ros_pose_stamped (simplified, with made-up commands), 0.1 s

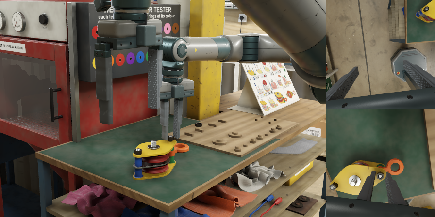R 587 22 94, 0 1 -100, -44 -90 0, 29. L 408 418 282, 0 0 -100, 0 -100 0, 128. Base. Camera -68 985 474, 56 -79 -25, -81 -58 2
right_pose: {position: {x: 0.5872, y: 0.0220, z: 0.0936}, orientation: {x: -0.974, y: 0.228, z: 0.002, w: 0.002}}
right_gripper: {position: 0.0290}
left_pose: {position: {x: 0.4084, y: 0.4185, z: 0.2822}, orientation: {x: 1.000, y: 0.000, z: -0.001, w: 0.001}}
left_gripper: {position: 0.1280}
base: {forward: 0.0000, left: 0.0000, turn_left: 0.000}

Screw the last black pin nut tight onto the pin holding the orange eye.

right_pose: {position: {x: 0.5875, y: 0.0223, z: 0.0936}, orientation: {x: -0.996, y: -0.088, z: 0.001, w: 0.005}}
left_pose: {position: {x: 0.4085, y: 0.4186, z: 0.2822}, orientation: {x: 1.000, y: 0.000, z: 0.000, w: 0.000}}
base: {forward: 0.0000, left: -0.0002, turn_left: 0.000}
